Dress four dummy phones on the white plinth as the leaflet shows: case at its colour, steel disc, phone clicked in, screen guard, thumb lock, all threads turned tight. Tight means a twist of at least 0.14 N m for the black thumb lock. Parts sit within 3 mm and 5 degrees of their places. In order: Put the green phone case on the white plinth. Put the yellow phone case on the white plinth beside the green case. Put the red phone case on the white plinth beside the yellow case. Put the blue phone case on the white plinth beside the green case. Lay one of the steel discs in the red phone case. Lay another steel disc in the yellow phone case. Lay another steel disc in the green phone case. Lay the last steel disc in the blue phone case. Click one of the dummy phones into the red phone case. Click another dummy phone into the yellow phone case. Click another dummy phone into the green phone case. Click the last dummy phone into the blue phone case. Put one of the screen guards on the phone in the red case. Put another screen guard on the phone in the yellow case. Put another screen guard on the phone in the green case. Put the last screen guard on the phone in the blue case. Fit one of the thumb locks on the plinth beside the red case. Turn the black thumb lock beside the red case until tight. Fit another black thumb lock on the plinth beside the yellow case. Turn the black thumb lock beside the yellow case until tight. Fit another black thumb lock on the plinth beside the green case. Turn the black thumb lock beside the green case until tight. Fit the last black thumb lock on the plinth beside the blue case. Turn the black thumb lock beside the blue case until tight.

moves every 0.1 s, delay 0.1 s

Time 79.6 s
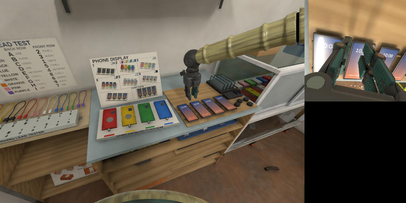C541 R566612398517598505594482528026e625501313

R554500516499499503500e533517486
R554500516500499503500e530518487
R554500516500500502500e528518487
R554500515499499502500e525519489
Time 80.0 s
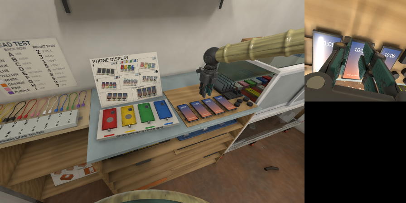C541 R589612405512599504595487529026e639509307

R554499516499499503500e522518490
R554500516499500503500e520518491
R554500516499500503500e517518493
R554499516500499503500e515518495
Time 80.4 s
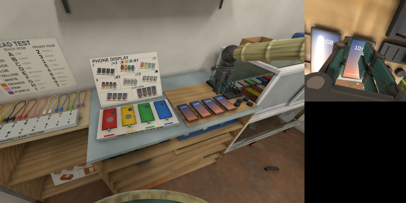C541 R613612412507600502595493530026e648518303

R553499516500499503500e512516497
R553500515499499502500e510517501
R549502515499499502500e507517503
R544504513500500502500e505516505
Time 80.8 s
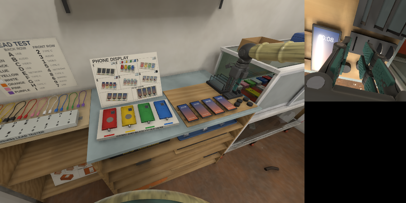C541 R636613419502600500595498532026e653525303

R532505510500500501500
R520505506500500500500
R508502503
R502500500
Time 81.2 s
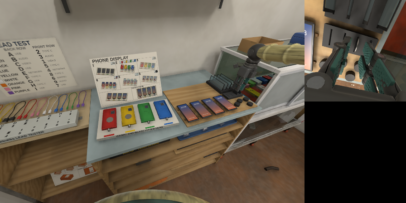C541 R646615422500600500595500531026e653529305

hold
R499499500500500500500
hold
hold
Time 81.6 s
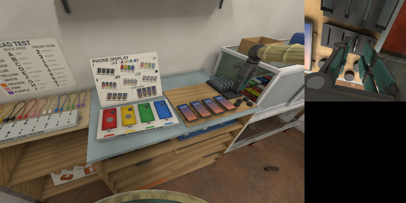C541 R646615422500600500595500532026e653529305

hold
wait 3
R498499499
hold
hold
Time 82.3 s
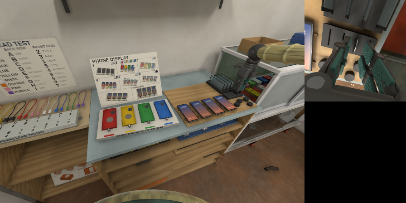C541 R646615422500600500595500531026e653529305

hold
R500506501
R500513502
R499516502
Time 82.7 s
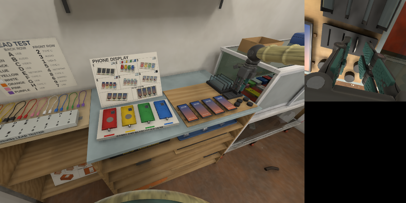C541 R646617423500600500595500532026e653530306

R499513501
R499507499
hold
hold
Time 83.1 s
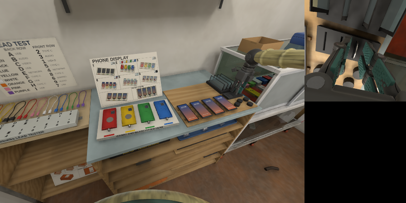C541 R646621423500600500595500531026e653531307

hold
R499499500500500500474
hold
hold
hold
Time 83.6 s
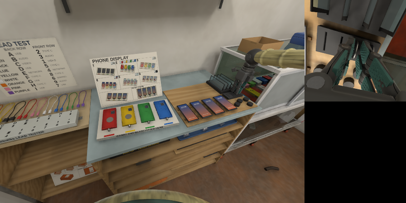C541 R646621423500600500595500532001e653531307

hold
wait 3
R499489500
R496480499e501495495
R481477494501500499500e501489492
